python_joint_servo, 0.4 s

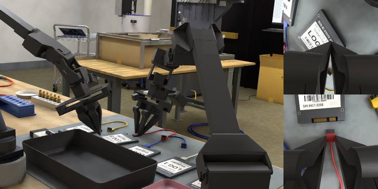R joints 43 53 48 18 88 64, 407 -54 864, -32 12 -94, 38 93 -1, 13. L joints 65 25 98 -8 31 98, 297 1 881, 26 -37 -89, -40 80 -45, 0. Camera -444 -658 1206, 80 57 -22, 59 -81 5
right.servo_j([0.759, 0.919, 0.842, 0.313, 1.543, 1.115])
right.gripper.move(0.013)
left.servo_j([1.131, 0.439, 1.702, -0.139, 0.539, 1.708])
left.gripper.move(0.000)

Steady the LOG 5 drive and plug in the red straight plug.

right.servo_j([0.760, 0.917, 0.832, 0.312, 1.554, 1.116])
right.gripper.move(0.008)
left.servo_j([1.131, 0.439, 1.702, -0.137, 0.538, 1.708])
